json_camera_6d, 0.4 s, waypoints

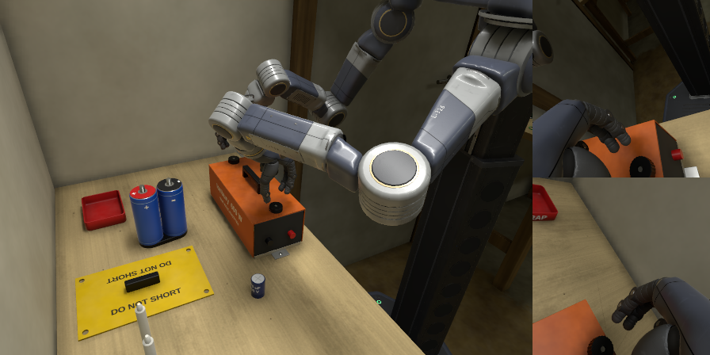R -93 -87 1014, -3 86 51, -84 -30 46, 42, tips 15 18 124, 24 75 126, 6 75 125, -10 40 66, -21 39 60. L 23 33 819, -3 86 51, -68 36 -64, 42, tips 15 -18 124, 24 -75 126, 6 -75 125, -10 -40 66, -21 -39 60. Base. Camera 611, 3 -86 -51
{"right": {"position": [-0.093, -0.087, 1.014], "rotation": [-0.546, 0.417, -0.727, -0.838, -0.299, 0.457], "gripper": 0.042, "thumb": [0.015, 0.018, 0.124], "index": [0.024, 0.075, 0.126], "middle": [0.006, 0.075, 0.125], "ring": [-0.010, 0.040, 0.066], "little": [-0.021, 0.039, 0.060]}, "left": {"position": [0.023, 0.033, 0.819], "rotation": [0.731, 0.366, -0.576, -0.682, 0.360, -0.637], "gripper": 0.042, "thumb": [0.015, -0.018, 0.124], "index": [0.024, -0.075, 0.126], "middle": [0.006, -0.075, 0.125], "ring": [-0.010, -0.040, 0.066], "little": [-0.021, -0.039, 0.060]}, "base": [0.000, 0.000, 0.000]}

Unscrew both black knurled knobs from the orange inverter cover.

{"right": {"position": [-0.093, -0.055, 1.034], "rotation": [-0.546, 0.418, -0.727, -0.838, -0.299, 0.457], "gripper": 0.039, "thumb": [0.015, 0.019, 0.124], "index": [0.024, 0.075, 0.125], "middle": [0.006, 0.074, 0.125], "ring": [-0.010, 0.041, 0.066], "little": [-0.021, 0.039, 0.060]}, "left": {"position": [0.022, 0.065, 0.840], "rotation": [0.725, 0.369, -0.581, -0.688, 0.358, -0.631], "gripper": 0.039, "thumb": [0.015, -0.019, 0.124], "index": [0.024, -0.075, 0.125], "middle": [0.007, -0.074, 0.125], "ring": [-0.011, -0.040, 0.066], "little": [-0.021, -0.039, 0.060]}, "base": [0.000, 0.000, 0.000]}
